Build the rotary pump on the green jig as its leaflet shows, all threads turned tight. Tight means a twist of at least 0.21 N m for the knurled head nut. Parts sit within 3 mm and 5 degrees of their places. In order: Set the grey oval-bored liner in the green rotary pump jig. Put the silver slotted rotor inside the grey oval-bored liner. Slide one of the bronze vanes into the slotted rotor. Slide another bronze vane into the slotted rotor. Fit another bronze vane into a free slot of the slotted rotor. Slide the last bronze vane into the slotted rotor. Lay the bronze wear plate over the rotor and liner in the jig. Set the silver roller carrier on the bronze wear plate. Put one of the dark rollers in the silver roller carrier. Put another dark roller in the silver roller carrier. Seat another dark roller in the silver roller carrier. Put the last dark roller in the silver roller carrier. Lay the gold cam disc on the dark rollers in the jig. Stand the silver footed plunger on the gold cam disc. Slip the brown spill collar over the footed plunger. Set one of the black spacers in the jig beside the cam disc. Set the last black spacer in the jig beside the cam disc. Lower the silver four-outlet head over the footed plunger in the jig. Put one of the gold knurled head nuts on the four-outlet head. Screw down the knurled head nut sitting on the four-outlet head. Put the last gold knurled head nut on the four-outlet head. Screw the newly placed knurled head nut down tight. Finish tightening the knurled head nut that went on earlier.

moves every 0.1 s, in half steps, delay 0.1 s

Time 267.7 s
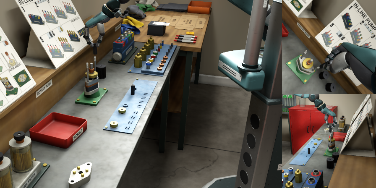C525 R454612606500600500400500505007t516536624i521557625m504559625e569538603

hold
R503504497505494509500m501492497
R507510494511488516500
R507510494508490512500
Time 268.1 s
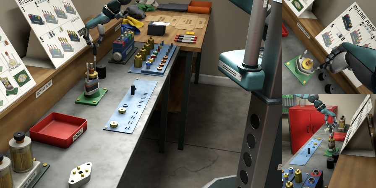C525 R454613606496600502400496502006t516536623i521557625m504559626e569538603

R501506498
R498508501t499508498i499496499m500493497
R501508502
R502508501
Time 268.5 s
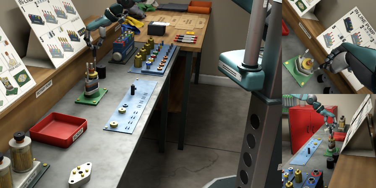C525 R454615605492600504400492499007t516536624i521557625m504559626e571536603

R502506499m501494497
R500504500
hold
hold
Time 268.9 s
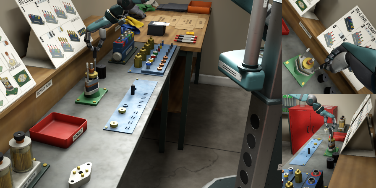C525 R454616605492600504400492499007t516535624i521557625m504558625e570536603

R500514500t499508497i500497499
R500532500
R500550500
R500556500t499509497
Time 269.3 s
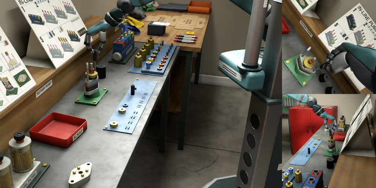C525 R454620605492600504400492499007t516535624i521557625m504558625e569538603

R502558501t499510497
R502552501
R502540499
R500528500i500496498m501493497
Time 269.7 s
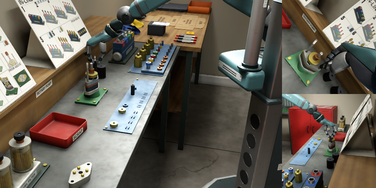C525 R454632605493600504400493499007t516536624i521557625m504559625e566542603

R500514500
hold
hold
hold
Rt499505499i500498500m500496499
